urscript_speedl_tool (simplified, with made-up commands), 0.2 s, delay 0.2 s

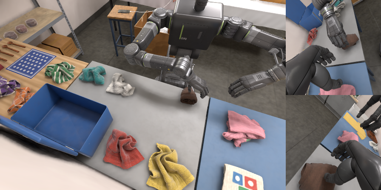R 312 651 447, 11 99 -3, 95 -11 -28, 50, tips 15 14 125, 21 79 125, 4 80 125, -13 80 121, -28 82 110. L 474 548 380, 0 100 0, 100 0 1, 55, tips 14 -12 125, 21 -82 125, 4 -82 126, -13 -82 122, -28 -85 109. Base. Camera 1514, 0 84 54, 100 0 0

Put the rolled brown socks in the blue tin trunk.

right: speedl(in_tool([0.002, -0.009, 0.002, 0.04, 0.03, -0.04]), a=5)
right: rq_move(45)
right: set_thumb([0.000, -0.055, -0.002])
right: set_index([0.000, 0.053, 0.000])
right: set_middle([0.000, 0.056, 0.000])
right: set_ring([0.000, 0.051, 0.000])
right: set_little([0.004, 0.030, -0.008])
left: speedl(in_tool([0.000, 0.000, 0.000, 0.00, 0.00, 0.00]), a=5)
left: rq_move(108)
left: set_thumb([0.000, 0.000, 0.000])
left: set_index([0.000, 0.000, 0.000])
left: set_middle([0.000, 0.000, 0.000])
left: set_ring([0.000, 0.000, 0.000])
left: set_little([0.000, 0.000, 0.000])
set_base([0.000, 0.000, 0.00])
